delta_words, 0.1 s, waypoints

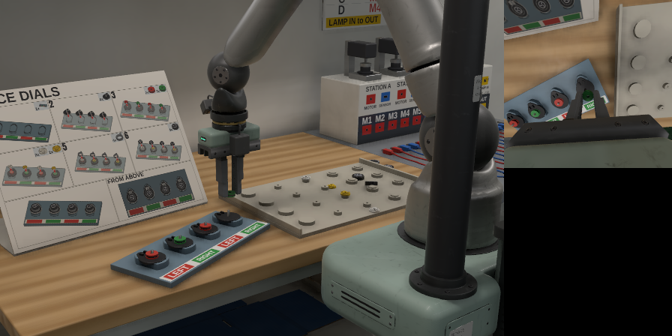R -43 429 1261, 0 100 0, 82 0 58, 20. Base. Camera 507, 0 29 96, 100 0 0

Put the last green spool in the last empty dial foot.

R left 2 down 9 near 7 tipaway 0 close 9 B500500500
